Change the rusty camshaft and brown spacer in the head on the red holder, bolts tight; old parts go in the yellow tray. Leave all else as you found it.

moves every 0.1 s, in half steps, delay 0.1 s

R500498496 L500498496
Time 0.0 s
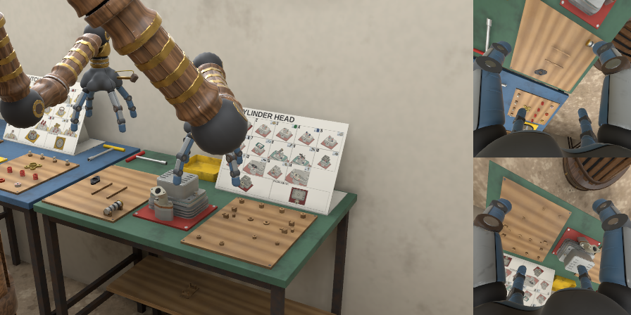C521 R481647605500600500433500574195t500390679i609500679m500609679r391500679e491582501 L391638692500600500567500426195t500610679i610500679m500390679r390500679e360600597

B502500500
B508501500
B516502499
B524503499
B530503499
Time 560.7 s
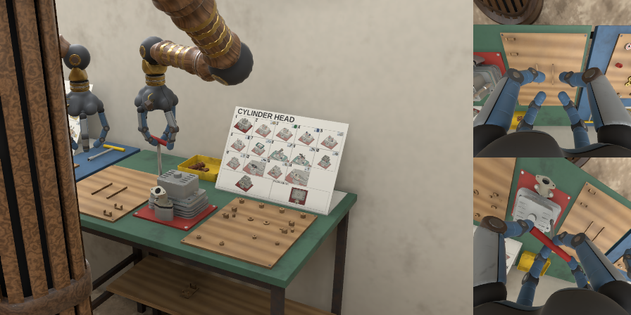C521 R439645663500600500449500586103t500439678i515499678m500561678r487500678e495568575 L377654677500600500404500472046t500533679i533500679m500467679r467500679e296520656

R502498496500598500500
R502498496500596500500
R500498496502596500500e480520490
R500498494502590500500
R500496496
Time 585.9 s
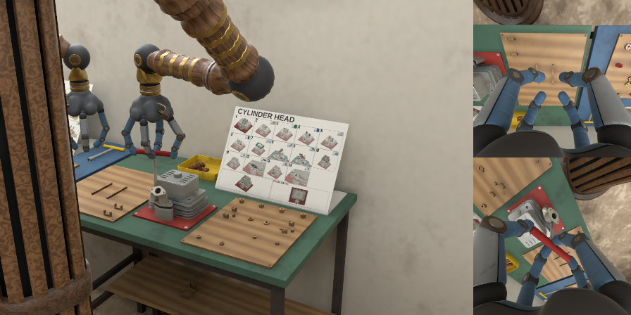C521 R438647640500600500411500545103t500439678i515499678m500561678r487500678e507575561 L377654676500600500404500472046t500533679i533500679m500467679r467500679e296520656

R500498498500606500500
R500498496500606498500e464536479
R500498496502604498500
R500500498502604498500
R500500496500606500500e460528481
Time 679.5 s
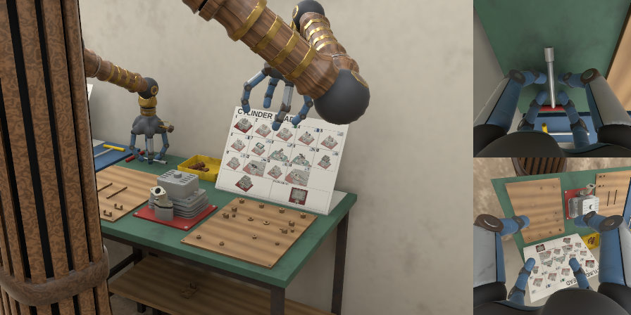C521 R525611620469595509488487598124t500428679i571500678m500572678r429500679e551570512 L415697761496600504522504403040t500530679i530500679m500471679r471500679e366575682

L496432494t500499500i499500500
L496422490t500498500e454480503
L494418486e452478503
L492420480t500502500i503500500m500497500r497500500e454482497
L487424464498500498500t500508500i509500500m500492500r492500500e448488487
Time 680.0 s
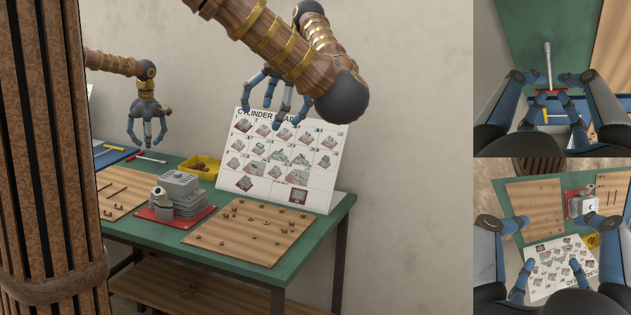C521 R524611619469595509488487598124t500428679i571500678m500572678r429500679e551570512 L413677758497600505522505403039t500529679i529500679m500471679r471500679e350571680

L481428446496500498500t500514500i514500500m500486500r486500500e440492475
L473436420t500517500i517500500m500483500r483500500e431500459
L469444404496500498500t500517500i518500500m500482500r482500500e427504447
L464450397t500517500i519500500m500482500r481500500e431506439
L464452397494500498500t500516500i518500500m500482500r482500500e437502439
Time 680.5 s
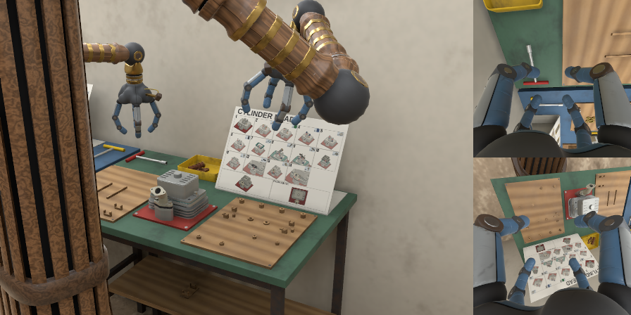C521 R524611619469595509488487598124t500428679i571500678m500572678r429500679e551570512 L406660737498600504522504403086t500554679i553500679m500448679r448500679e329571666

L469456402e443494449
L473462414494500498500e440464477
L479472434e448446505
L485480458e464448517
L494490478e486472514
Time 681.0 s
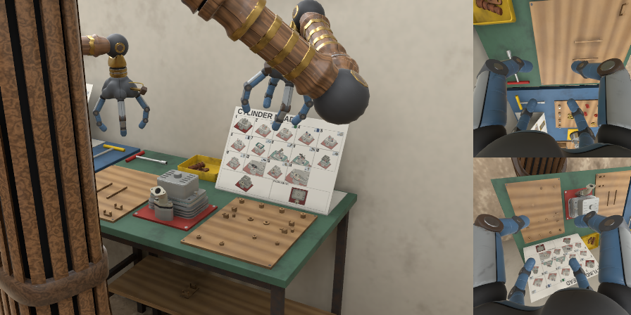C521 R525611619469595509488487598124t500428679i571500678m500572678r429500679e551570512 L399651717500600502522502402109t500564679i564500679m500436679r436500679e313562659

L498496490e500490510
hold
hold
hold
hold
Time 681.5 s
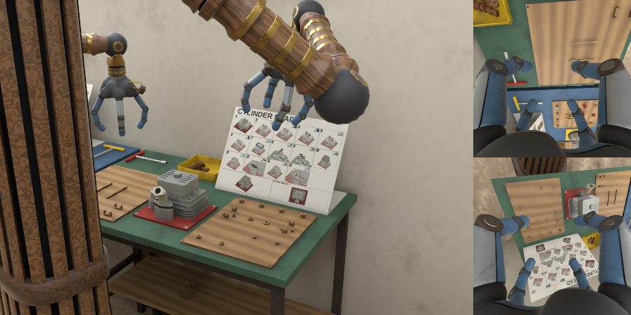C521 R525611620469595509488487598124t500428679i571500678m500572678r429500679e551570512 L399651716500600501522501402109t500564679i564500679m500436679r436500679e312561660

hold
hold
hold
hold
hold
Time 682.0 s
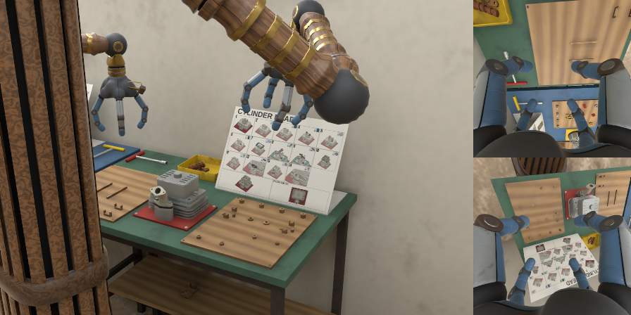C521 R525611620469595509488487598124t500428679i571500678m500572678r429500679e551570512 L399651716500600500522501402109t500564679i564500679m500436679r436500679e312561660

done
